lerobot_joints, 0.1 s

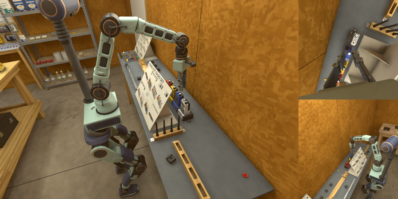R joints 14 17 3 96 -4 63 46, 507 -109 1051, 5 -5 -100, -83 -56 -1, 27. Torso joints 330. Base. Camera 111 -833 1590, 19 77 -61, 95 -30 -9
{"j1.pos": 14.2, "j2.pos": 17.2, "j3.pos": 3.4, "j4.pos": 96.5, "j5.pos": -3.9, "j6.pos": 63.2, "j7.pos": 46.4, "grip.pos": 20, "t1.pos": 329.8, "forward.pos": 0.0, "left.pos": 0.0, "turn_left.pos": 0.0}

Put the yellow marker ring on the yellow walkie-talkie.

{"j1.pos": 8.5, "j2.pos": 17.8, "j3.pos": 5.5, "j4.pos": 93.5, "j5.pos": -5.3, "j6.pos": 65.9, "j7.pos": 51.3, "grip.pos": 22, "t1.pos": 329.7, "forward.pos": 0.0, "left.pos": -0.2, "turn_left.pos": 0.0}
